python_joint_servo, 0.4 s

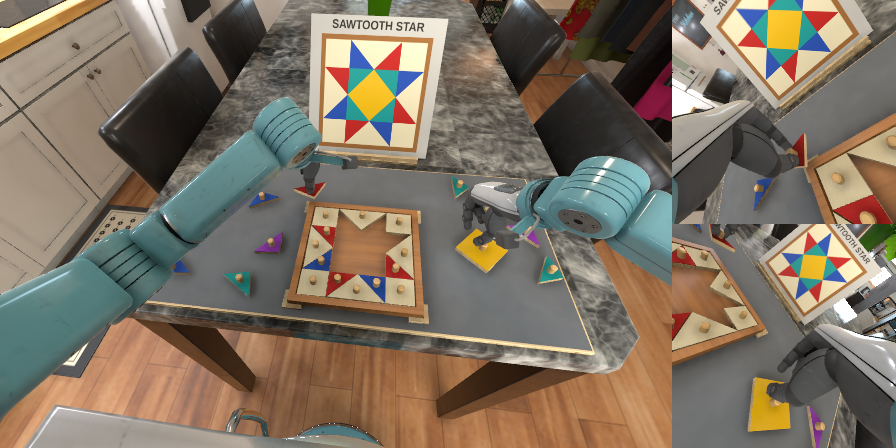R joints 53 51 -57 118 44 -70 39, 482 -194 984, 2 -1 -100, 94 35 1, 10, tips 15 29 124, 15 65 125, 6 43 74. L joints 50 16 -45 96 13 -95 51, 561 119 988, 1 1 -100, -99 -16 -1, 0, tips 16 -36 124, 16 -58 125, 7 -45 63. Torso joints 368. Base. Camera 123 10 1418, 62 8 -78, 13 -99 0
right.servo_j([0.928, 0.896, -0.998, 2.060, 0.762, -1.226, 0.681])
right.gripper.move(0.010)
right.move_thumb(0.015, 0.029, 0.124)
right.move_index(0.015, 0.065, 0.125)
right.move_middle(0.006, 0.043, 0.074)
left.servo_j([0.881, 0.284, -0.779, 1.680, 0.231, -1.653, 0.898])
left.gripper.move(0.000)
left.move_thumb(0.016, -0.036, 0.124)
left.move_index(0.016, -0.058, 0.125)
left.move_middle(0.007, -0.045, 0.063)
torso.move(0.368)
base.move(0.000, 0.000, 0.000)

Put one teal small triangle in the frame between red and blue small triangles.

right.servo_j([0.888, 1.210, -0.958, 1.927, 1.371, -0.906, -0.130])
right.move_middle(0.006, 0.043, 0.073)
left.servo_j([0.903, 0.020, -0.914, 1.579, 0.018, -1.852, 1.179])
left.move_thumb(0.017, -0.048, 0.120)
left.move_index(0.018, -0.047, 0.122)
left.move_middle(0.007, -0.045, 0.064)
